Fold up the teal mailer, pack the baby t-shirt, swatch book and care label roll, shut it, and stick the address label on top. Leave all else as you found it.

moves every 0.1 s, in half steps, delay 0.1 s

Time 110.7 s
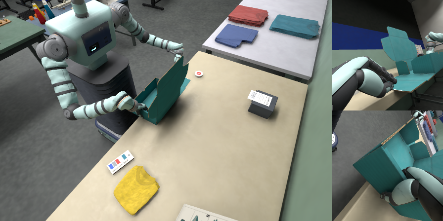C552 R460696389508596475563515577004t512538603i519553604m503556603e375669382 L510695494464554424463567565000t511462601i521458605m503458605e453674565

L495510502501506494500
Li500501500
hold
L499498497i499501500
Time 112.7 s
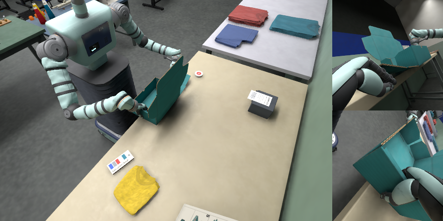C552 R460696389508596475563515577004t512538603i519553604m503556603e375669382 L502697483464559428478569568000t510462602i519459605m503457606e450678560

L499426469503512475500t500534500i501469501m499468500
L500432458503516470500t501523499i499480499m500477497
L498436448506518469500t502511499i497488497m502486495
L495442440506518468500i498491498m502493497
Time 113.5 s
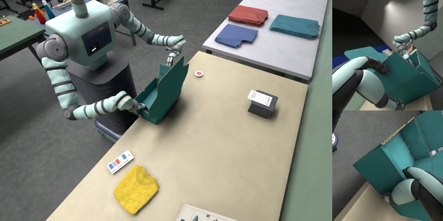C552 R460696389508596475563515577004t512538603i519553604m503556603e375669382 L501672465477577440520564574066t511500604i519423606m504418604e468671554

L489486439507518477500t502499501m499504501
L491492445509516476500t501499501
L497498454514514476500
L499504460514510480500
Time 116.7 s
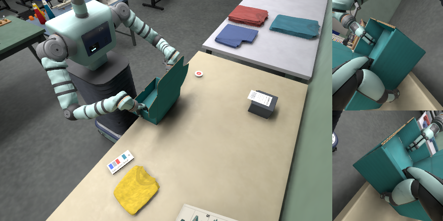C552 R460696389508596475563515577004t512538603i519553604m503556603e375669382 L498694444516598488553502585040t513479604i518426605m504427605e481665534

L502498501t500495499i500506500m500506499
Lt500495499i500507500
R500498500500500500500 L500498500t500495499i500508500m500507500
Lt500495499i500509500m500507500
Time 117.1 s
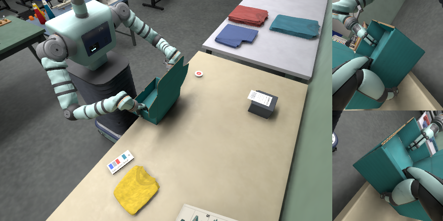C552 R460696389508596475563515577004t512538603i519553604m503556603e375669382 L498694444514598486553505585034t513474603i518428605m504428605e481666534

Lt500495498i500509499m500507499
Lt501494499i500510499m500507499
Lt501494499i500510499m500508499
Lt501493498i499511499
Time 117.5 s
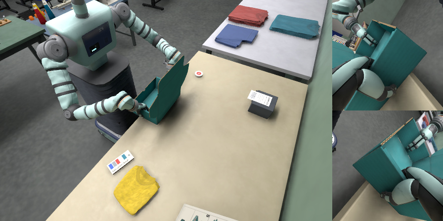C552 R461695389509597475563514577004t513539603i519555604m503557603e375669381 L498694444514598486553505585024t513469602i518432605m504432605e481666535

L500496504498500499500t501492497i499512498m500508498
L502494505496500498500t501490496i499512498m500509498
L504494506496500500500t501489496i500513498
L504496506494500504500t501489496i500514498
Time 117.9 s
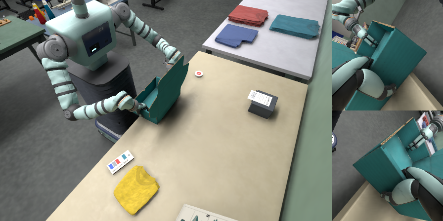C552 R461695389509597475563514577004t513539603i519555604m503557603e375669382 L498694444514598484553506584022t514468602i518433605m504433605e481666535

Rt504524486m500493498 L502496505t501489496m500510498
Lt501488495i499515497
L501496503498500499500t501487495i499516497m500511497
Lt501486494i499517497m500511497
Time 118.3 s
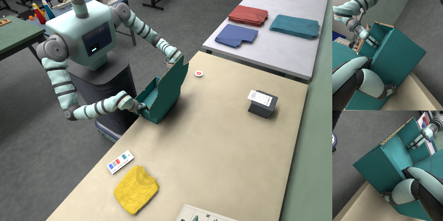C552 R461695389509597475563514577004t513539603i519555604m503557603e375669382 L498694444513597482553509584019t513466602i518434605m504434605e480666536

Lt502485493m500511497
Lt502484492i500517496m500511497
Lt502483492
Lt502482491i500517495m500510497
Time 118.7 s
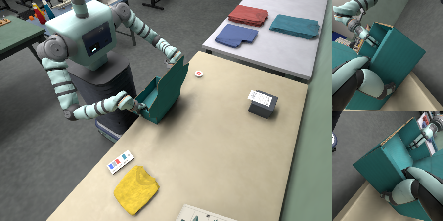C552 R461695389509597475563514577004t513539603i519555604m503557603e375669382 L498694444513597481553509584014t513465601i518438605m504438605e480666536

Lt502480490m500510497
Lt502480490i499517495m500511497
Lt503479489i499517495
Lt503478488i499517495m500510497
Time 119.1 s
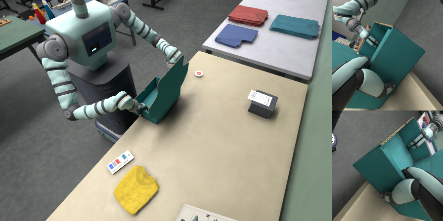C552 R461695389508597475563514577004t512539603i519555604m503557603e375669381 L498694444513597481553509584009t513463601i518442604m504441605e480666536

R496502498
Lt503478488i499514495m500508497
Lt503478487m500508497
Lt503477487i499514495
L497496501497502501500
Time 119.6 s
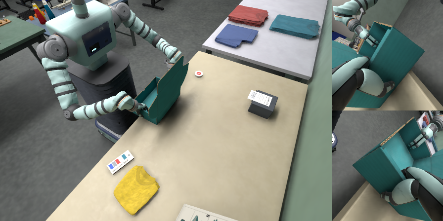C552 R460695389508596475563514577004t512539603i519554604m503556603e375669381 L498694444513597482553509584004t514462601i518446604m503445604e480666536

L497496501496502503500
hold
hold
R503502493504498497500t503522487i498484494m501495498 L506498496t502480489i500512496m500507498
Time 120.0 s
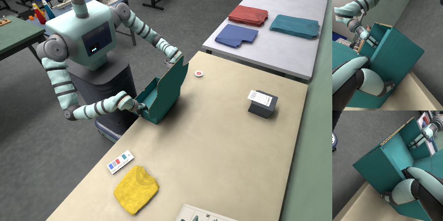C552 R460695389508596475563514577004t512539603i519554604m503556603e375669381 L498694444512597481554510584003t513461601i517446604m503445604e480666536

R515502483510496494500t502517491i498487496m501497499 L519498489500500500500t501485493i500509498m500505499
R537502469511496494500t501514493i498489497m500498500 L541496475501500498500t501489495i500507498
R555502458510496494500t501511495i498491498m500499500 L561496460t501491496i499506498m501504498
R564502453511496492500t501509496i499492498m500499500 L570496454501500498500t500493497i500505499m501504499
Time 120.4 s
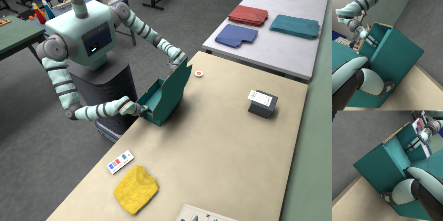C552 R467695384513598483561506579005t512539603i518555605m504557604e378668381 L505694440512598481554509584004t513461602i518444605m503444605e482665532

R565500451511496492500t501507497i499492498 L570496454t500494498i500504499m500503499
R565500451511494492500t500506498m500499500 L570496455502500496500i500503499
R561500456511496492500i500493498 L567496456i500504499m500504499
R541500469t500507497i500495498m500502500 L547498471t500495498
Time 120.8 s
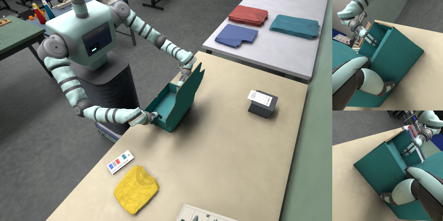C552 R482695374519598492558496581006t512537604i518554605m504557604e392661381 L521694429512598483554508584005t513461602i518443605m503443605e487657516

R519502483502498496500 L524498487
R505506494504498495500t500508497i499494499m500501501 L508506497496500500500
R499510497508498493500 L502514501491502505500
R499516497508498493500m500499500 L501518503491502505500
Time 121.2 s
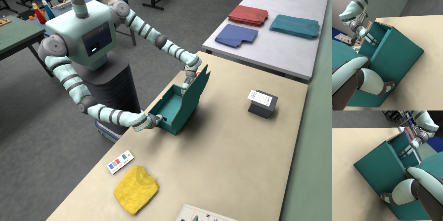C552 R486695371521598496557491581007t512537603i518554605m504559604e399657381 L525695426512597480555510583005t513461602i518443605m504443605e488653508

R499524497i500495498 L501524503
R497528496504498497500t502509497 L501528503499500502500t500495498i499503499
R497530496 L503530504t501496499i499504499m500504499
Ri500496499 L504530502
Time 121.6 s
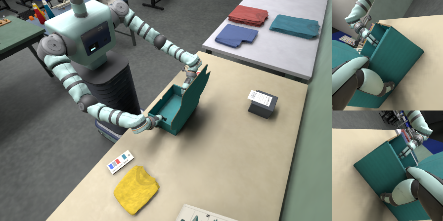C552 R486696371524597499557487581007t511536604i518553604m504558604e401656382 L525695426509597477554514583005t512462602i518444605m504444605e488652506

R498530495
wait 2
Rt501505498i500498499 Lt501497499i500502500m500502500
Rt499500500i500500499 Lt500499500i500499500m500500501
Rt500499500i500501500m500501500 Lt500501500m500499500
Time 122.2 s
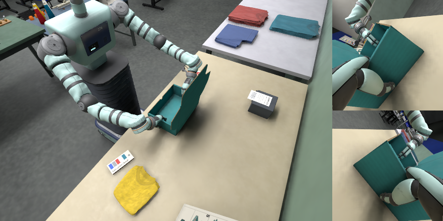C552 R486696371523597499557487581007t512536604i518554605m504558604e401656382 L525695426509597477554515583006t512463603i517445605m504444605e488652505

Rt500499500i500502500m500502500 Lt500502500i500498500m500498500
R498530495t500498500i500503501m500503500 Lt500502500i500498500m500498499
Rt500498500i500503500m500504500 Lt500503500i500497500m500497500
Rt501489500i500505501m500505501 Lt500511501i500494500m500496500
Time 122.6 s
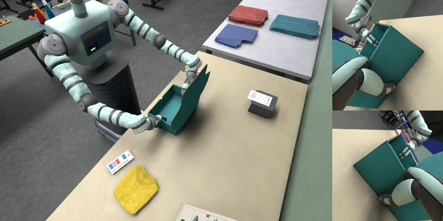C552 R486696372524597500557487581012t511533604i518556605m504559604e401656382 L525695426509597477554515583010t512465603i517443605m503442605e488652505

Rt501487500i500503500m500503501 Lt501512501i500493500m500497500
Ri500501500m500501501 Lt501511501i500493501m500499500
Rt501495500i500499500m500498500 Li501495501m500502500
R496526494m500497500 L503522504t500504500
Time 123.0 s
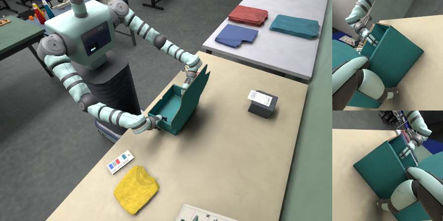C552 R486696372524597500556486581027t512522604i518560605m504564605e401656382 L525695426509597477554515583026t512476604i517435605m503439605e488652505

R494518495m500496500 L501514503m500502500
R494502495 L499500502
R495484497 L498480504i500501500
R495456497 L498452504i500502500
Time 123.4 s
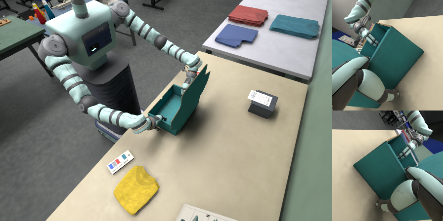C552 R486695371523597499557487581026t513520604i518559605m504559605e400656381 L525695426509597478554514583030t512480604i518433606m503441605e488653507

R495424502 L496422503i500503500
R495408506 L494408504i500504500
R496406505e511470485 L494408504i500505500
R491426500500502500500 L491426500500494500500t500508501i500496500m500492500
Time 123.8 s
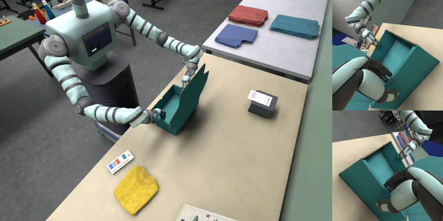C552 R486679371524597499556487582026t513520604i518559605m504559605e398654378 L525678426510597477555514583028t512480604i518436606m503441605e491650510

R480460495500508500500 L478458494498482499500t500512501i500490500m500488500
R467482491502514501500 L466478493498468499500t500511500i500492500
R455484488502518501500 L454482494498458499500
R449486491502520501500 L448484498498454499500e485532528
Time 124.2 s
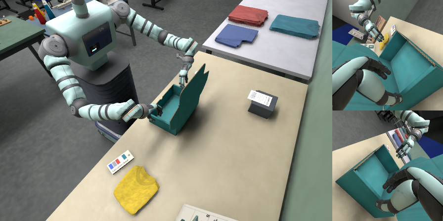C552 R482671370524597498561487578026t513520604i518559605m504559605e394653374 L521670425514597478543514589046t512489605i518429606m503431605e493649515

R449488496502522501500 L449486500496454498500
R453490498501524503500 L455488501496456498500
R456492499499522502500 L462488500498462499500
R469496501500514500500 L474488499497472501500
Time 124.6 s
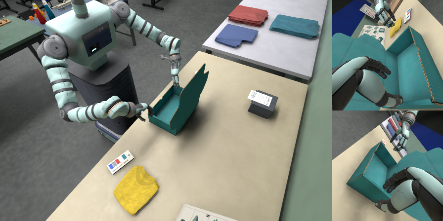C552 R471668368523597494574487566026t513520604i518559605m504559605e382656371 L511666425522596483510515598050t512492604i518429606m503429605e490655521

R487498500 L487494500
L497498501500498500500
hold
hold
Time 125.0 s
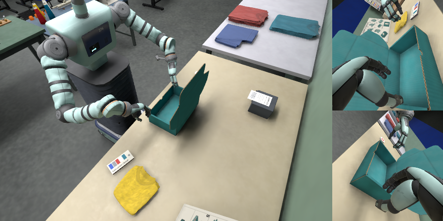C552 R467667368522597493578487561026t513520604i518559605m504559605e377658371 L508665424524596485497516599050t512492604i518429606m503429605e489656520

hold
hold
R496496503 L497498505
R496496505 L497498507
hold
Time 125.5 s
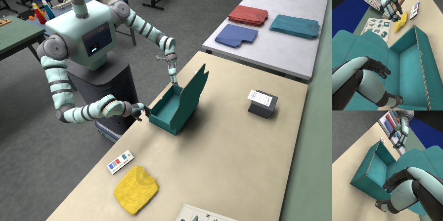C552 R467667368522597493578487562026t513520604i518559605m504559605e377658371 L508665425524596485498516599050t512492604i518429606m503429605e489656521

hold
hold
B503497494
B509490482
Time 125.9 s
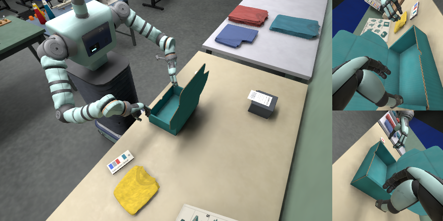C552 R466667368522597493578487561026t513520604i518559605m504559605e376658371 L507665425524596485498516599050t512492604i518429606m503429605e489656521

B516481468
B523473456
B528467445
B531462436
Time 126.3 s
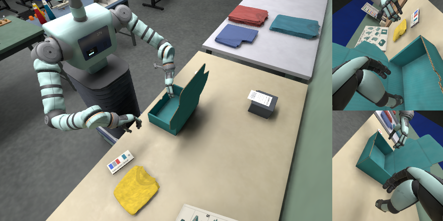C552 R454667347521597490584487553026t513520604i518559605m504559605e367658362 L501665399522596482509517598050t512492604i518429606m503429605e492656500

B533458431
B535457429
B534458430
B532461434
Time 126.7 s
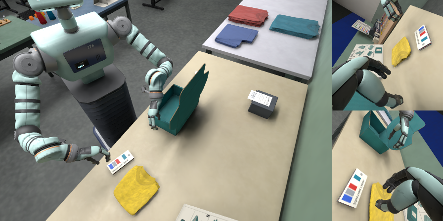C552 R423667310519597486593487533026t513520604i518559605m504559605e342658344 L480665351518596478529516594050t512492604i518429606m503429605e494656454

R498496504 B528466442
B523472452
B518479464
B511487478
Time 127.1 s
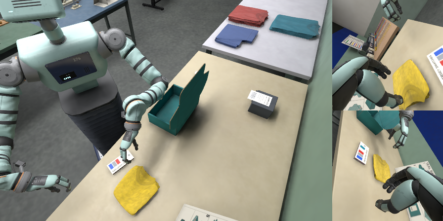C552 R393668287516597484598486517026t513520604i518559605m504559605e317658333 L456665317514596476545516588050t512492604i518429606m503429605e487656414

B504495491
hold
hold
hold
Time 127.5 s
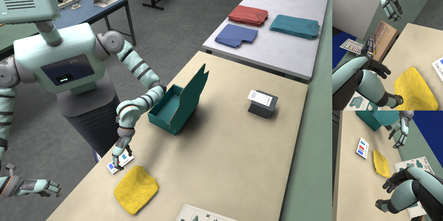C552 R388667284516597483598487515026t513520604i518559605m504559605e312658331 L452665313514596475547516587050t512492604i518429606m503429605e484656406

hold
hold
hold
hold
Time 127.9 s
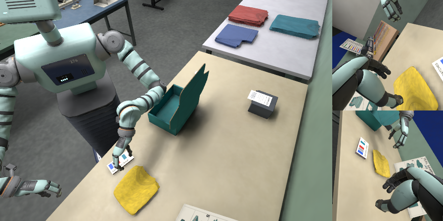C552 R389668284516597483598487515026t513520604i518559605m504559605e312658331 L452665313514596475547516587050t512492604i518429606m503429605e484656405

L499496502500498500500
L494494489497486501500
L488494474496472505500
L484496468495462506500
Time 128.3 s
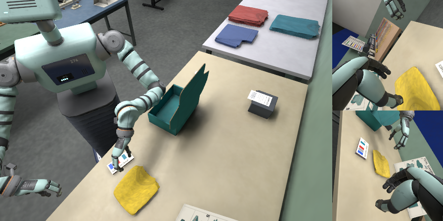C552 R389667284516597483598487515026t513520604i518559605m504559605e312658331 L452665311514596475540518590050t512492604i518429606m503429605e483656404

L480498466493456506500
L481504474490452506500
L484510482490450506500
L486516487490450506500
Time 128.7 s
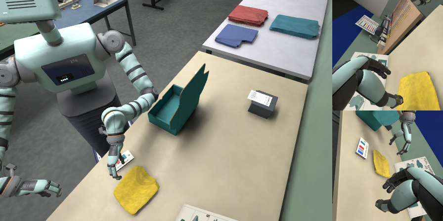C552 R389667284516597483598487515026t513520604i518559605m504559605e312658331 L448666304517595476506524597050t512492604i518429606m503429605e474660398

L487524494489452508500
L490532502489452508500e449528500
L493538510490450506500e466518502
L494544517488452507500e479512503
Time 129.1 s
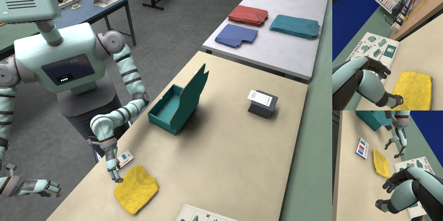C552 R389667284516597483598487515026t513520604i518559605m504559605e312658331 L446672303520595476469530590050t512492604i518429606m503429605e461666396

L499548522488454507500e473518510
L500548524489458508500e463524513
L501544525490464506500e465524514
L501524516495478502500
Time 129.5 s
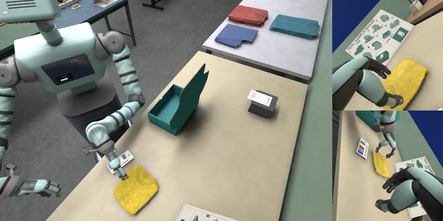C552 R389667284516597483598487515026t513520604i518559605m504559605e312658331 L445683307523594475439534572050t512492604i518429606m503429605e455671399

hold
L501498503
L501498503
L501502503
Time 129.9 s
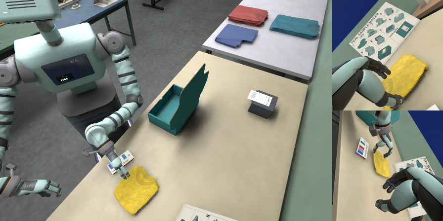C552 R389667284516597483598487515026t513520604i518559605m504559605e312658331 L445686308524594475435535567050t512492604i518429606m503429605e452673400

L506524501
L510544498499498502500
L511540496
L509528495
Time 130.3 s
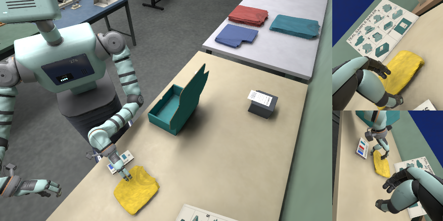C552 R389667284516597483598487515026t513520604i518559605m504559605e312658331 L447693308524594476434534567050t512492604i518429606m503429605e452673401

L511512490
L515500487498500499500
L517492488492500489500
L513480491483500481500
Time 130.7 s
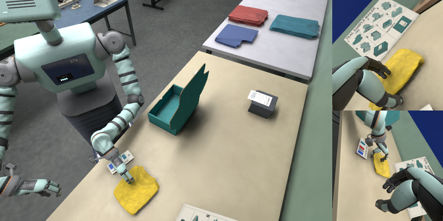C552 R388667284516597483598487515026t513520604i518559605m504559605e312658331 L449695305524594475434535567050t512492604i518429606m503429605e453672400

L511472492475500477500e519494498
L509468495473500474500e519492498
L509468495473500474500
L510468494474500475500
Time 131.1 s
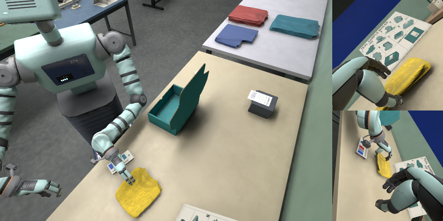C552 R389667284516597483598487515026t513520604i518559605m504559605e312658331 L452689302541581458443559558051t512492604i518429606m503429605e457671400

L511470492476500476500
L513470491477500478500
L515472487477500478500
L515474487477500478500
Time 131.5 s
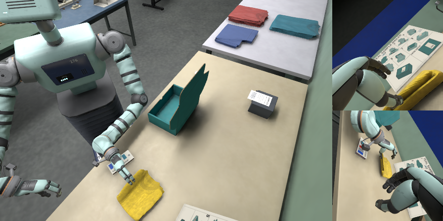C552 R389667284516597483598487515026t513520604i518559605m504559605e312658331 L455682299554564445455577545051t512492604i518429606m503429605e459670399

L518476484481500480500
L522480482483500483500
L525488479488500488500
L525496479494500495500e504480478
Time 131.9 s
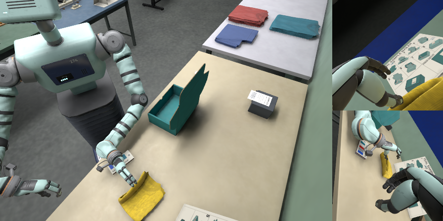C552 R389667284516597483598487515026t513520604i518559605m504559605e312658331 L459678295562548438466588534050t512492604i518429606m503429605e459667396

L518512486503500504500
L510524494512500512500
L504532502519500520500
L497536505524500524500t500496500i500501499m500503500
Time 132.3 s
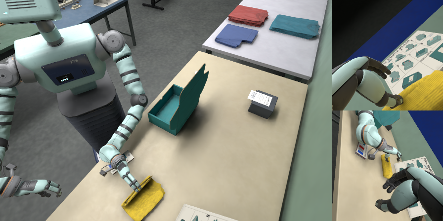C552 R389667284516597483598487515026t513520604i518559605m504559605e312658331 L463682291560553440463585537050t512492604i518429606m503429605e459665393

L495534506522502524500t500494500i500503499m500505500
L497530507519502520500i500504500m500505500
L500522504514500513500t500495500i500505500m500505500
L501514503509500509500t500496500i500505500m500505500
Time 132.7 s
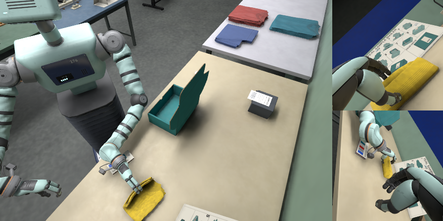C552 R389667284516597483598487515026t513520604i518559605m504559605e312658331 L461690293550570449451571550041t512487604i518432605m503434605e459666395

L502506501503500504500t500502500i500505500m500505500
L502500501498500499500i500505500m500505500
L502496501495500496500i500505500m500505500
L501494503494500493500i500505500m500505500
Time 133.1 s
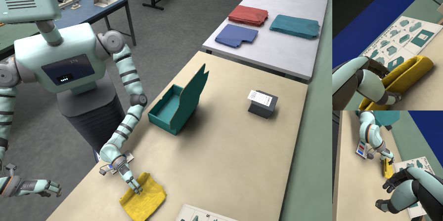C552 R389667284516597483598487515026t513520604i518559605m504559605e312658331 L461692292549572450450570551035t512487604i518439605m504440605e459666395

L500494504494500495500i500505500m500505500
L501494503495500496500i500505500m500506500
L501494503497500496500i500505500m500506500
L501494503496500498500i500505500m500506500
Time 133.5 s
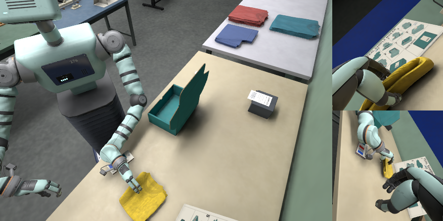C552 R389667284516597483598487515026t513520604i518559605m504559605e312658331 L462691292552568448453573549030t512488604i518445605m504447606e458666395

L500494504i500505500m500506500
L500494504i500505500m500506500
Li500505500m500506499
Li500505500m500505499
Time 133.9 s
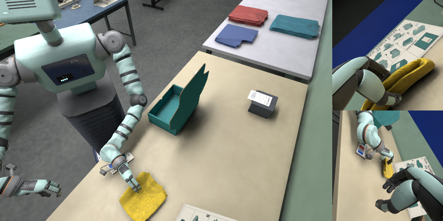C552 R389667284516597483598487515026t513520604i518559605m504559605e312658331 L462691292552567447453574548023t512488604i518451605m504454606e458666395

Li500505500
Li500506500m500502500
Lt501488499i499505498m500502499
Lt500494500i499503499m500501500
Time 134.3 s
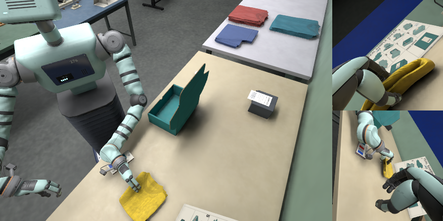C552 R389667284516597483598487515026t513520604i518559605m504559605e312658331 L462691292552567447453574548018t512488604i518456606m504458605e458666395

L501496503t500493500i500502499
Lt501483497i499511496m500506497
Lt502471491i498519491m501510494
L501496503t503466488i497522488m501512493
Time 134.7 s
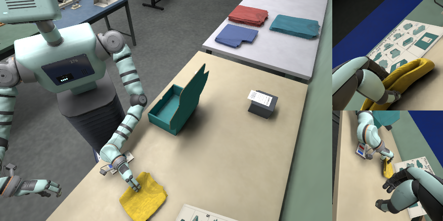C552 R389667284516597483598487515026t513520604i518559605m504559605e312658331 L462691292552567447453574548013t513484605i518458605m503458605e458666395

hold
Lt504465487i497523487m503514493
L501486503
L501466503e510490494
